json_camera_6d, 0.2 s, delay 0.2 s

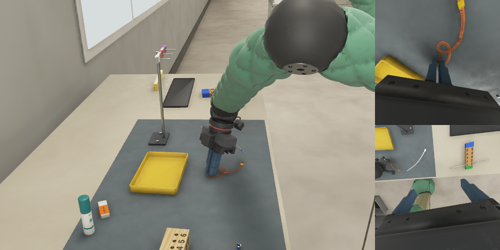R 142 -460 1313, 5 91 40, -4 -40 91, 110. L 68 130 1119, -19 94 27, 51 33 -80, 7. Camera 590, -4 -91 -41
{"right": {"position": [0.142, -0.460, 1.313], "rotation": [-0.998, 0.059, -0.022, -0.044, -0.403, 0.914], "gripper": 0.110}, "left": {"position": [0.068, 0.130, 1.119], "rotation": [0.841, 0.008, 0.541, 0.509, 0.330, -0.795], "gripper": 0.007}}

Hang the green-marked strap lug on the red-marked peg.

{"right": {"position": [0.142, -0.460, 1.313], "rotation": [-0.998, 0.058, -0.022, -0.044, -0.403, 0.914], "gripper": 0.110}, "left": {"position": [0.067, 0.122, 1.114], "rotation": [0.841, 0.007, 0.542, 0.509, 0.331, -0.795], "gripper": 0.000}}
